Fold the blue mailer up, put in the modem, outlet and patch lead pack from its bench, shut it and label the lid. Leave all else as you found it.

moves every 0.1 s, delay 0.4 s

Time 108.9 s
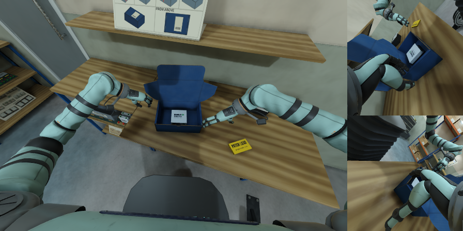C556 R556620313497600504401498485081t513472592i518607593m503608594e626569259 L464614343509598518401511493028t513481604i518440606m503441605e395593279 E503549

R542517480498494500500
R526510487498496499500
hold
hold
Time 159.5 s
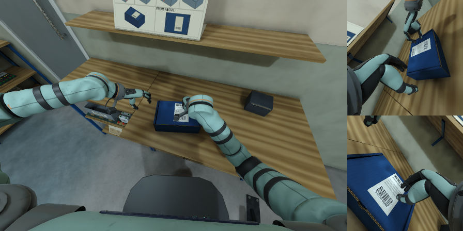C556 R513616337498600508494492599013t513528603i517553605m503554605e564612271 L459605337513599511418517446053t513493605i518428606m504428605e375552275 E503549

R502506499t500489501i500509501m500509501
Rt500485500i500515500m500514500
R501501499t500483500i500523500m500517500
Rt500482500i500530498m501522500
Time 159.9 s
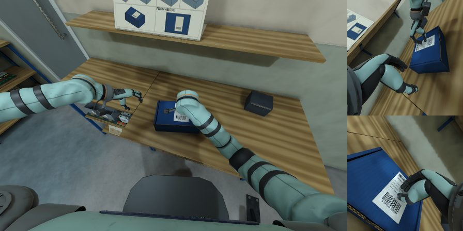C556 R510623339500600500507500600017t513525604i517555605m503555605e563610274 L455604336515598510421518442053t513493605i518428606m504428605e374551273 E503549

Rt500481500i500533495m501528498 L501499500
Rt500485499i500525494m501528496
Ri500505499m500525496
Ri500494503m500514497
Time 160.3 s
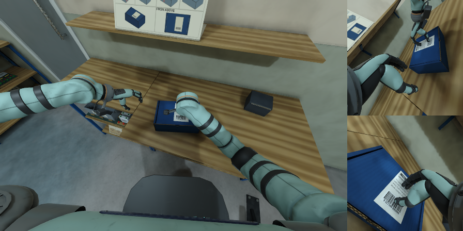C556 R510623339500600500506500600047t513509605i517569605m503569605e564610275 L455604336515598511421518442053t513493605i518428606m504428605e375551274 E503549

R501499499500500500500i500491504m500503500
R501498498t500501500i500497501m500497500
Rt500499500i500495502m499487504
Ri500496502m499487504
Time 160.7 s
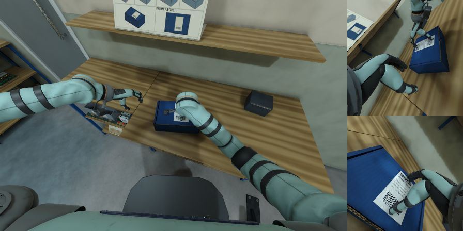C556 R510624339500600500507500600081t513492604i517595602m504600601e564610274 L455604336515598510421518442053t513493605i518428606m504428605e374551273 E503549

Rt500499500i500495502m500493502
R501496499m500492502
R504479498500498500500m500492502e508489512
R510462497501495500500i501500500m500496501e518480521
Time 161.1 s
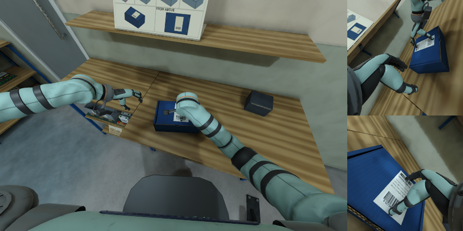C556 R510624339500600500507500600081t513491604i518590604m504595603e564610274 L455604336515598511421518442053t513493605i518428606m504428605e374551273 E503549

R520467496501490501500i500501499e531483513
R529481493502485502500m500501500
R534489492503482502500
R535492492503481501500i500503499
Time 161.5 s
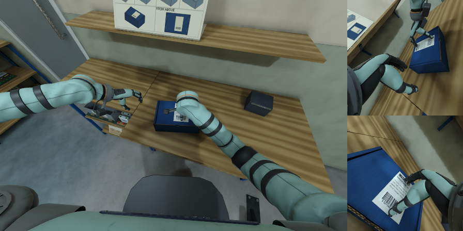C556 R512618339500600501504499600081t513491604i517586605m503587605e568606279 L455604336515598510421518442053t513494605i518428606m504428605e374551273 E503549

R534493492503482501500
R534492492503482501500
R534492493503482502500
R534493493503482502500
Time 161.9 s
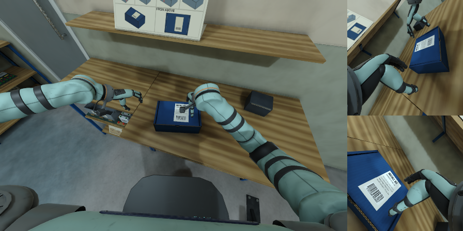C556 R523610336498600505481495598081t513491604i517583606m503587606e587603275 L455604336515598510421518442053t513493605i518428606m504428605e374551273 E503549

R533493492503482501500
R533493492503482501500
R533493493503482502500e522492478
R531493494503483502500e517494481
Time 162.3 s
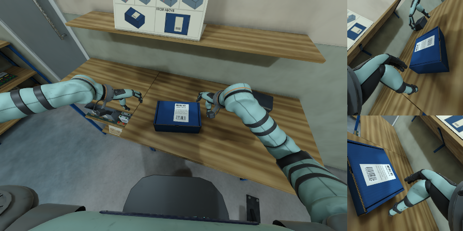C556 R538607333494599509455489589081t513491604i517584606m503587606e604599265 L455604336515598510421518442053t513493605i518428606m504428605e374551273 E503549

R519495496502490501500
R506497498501496500500
hold
hold
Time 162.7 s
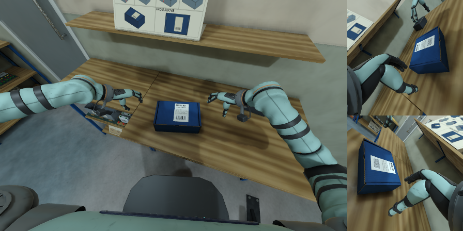C556 R552605330489599512433484573081t513491604i517585606m503587606e614595255 L455604336515598510421518442053t513493605i518428606m504428605e374551273 E503549

hold
hold
hold
hold
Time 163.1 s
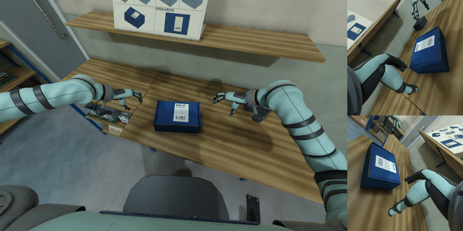C556 R555604330487598512429482568081t513491604i517585606m503587606e615594254 L455604336514598510421518442053t513493605i518428606m504428605e374551273 E503549

R500499499
hold
hold
hold
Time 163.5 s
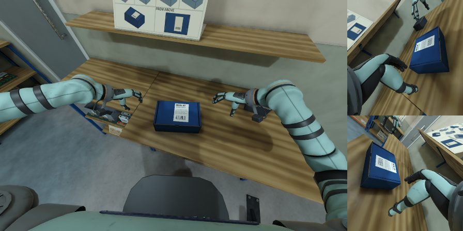C556 R555604330488598512429483568081t513491604i517585606m503587606e615594254 L455604336514598510421518442053t513493605i518428606m504428605e374551273 E503549

hold
hold
hold
hold
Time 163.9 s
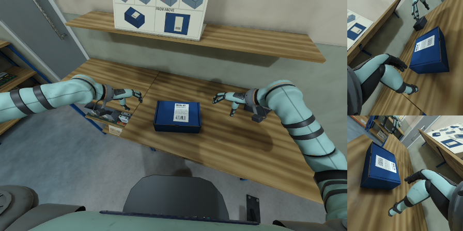C556 R555604330488598512429483568081t513491604i517585606m503587606e615594254 L455604336514598510421518442053t513493605i518428606m504428605e374551273 E503549

done
